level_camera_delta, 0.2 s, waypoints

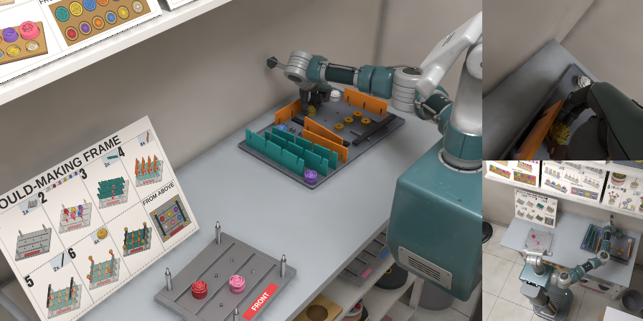R 204 1010 1569, 1 100 0, 59 -1 81, 27, tips 16 26 124, 24 67 125, 6 67 125, -10 40 61, -21 39 56. Base. Camera 1034, 0 61 79, 100 1 0

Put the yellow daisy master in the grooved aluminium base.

R501494501500500500485t501512497i500495498m500493498r500500497l500500498 B500500500
